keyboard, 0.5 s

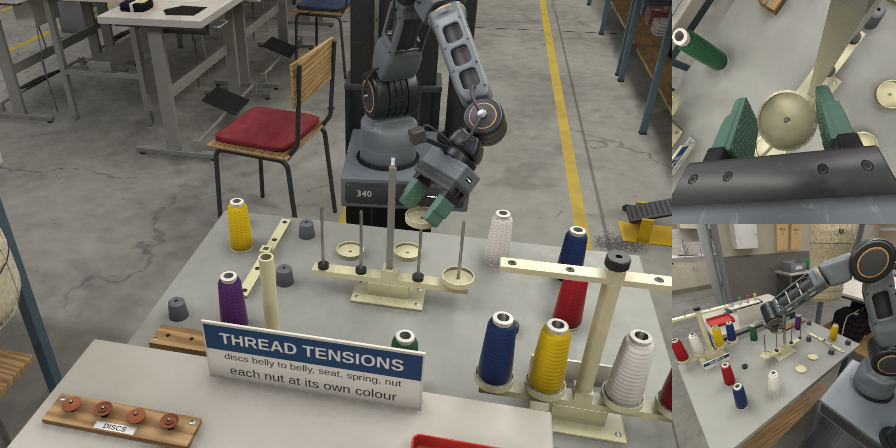R 140 578 966, -60 71 -37, -52 0 85, 58. Camera 1566, -1 53 85, 100 2 0

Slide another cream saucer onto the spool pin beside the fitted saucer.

> a1 f77 x3
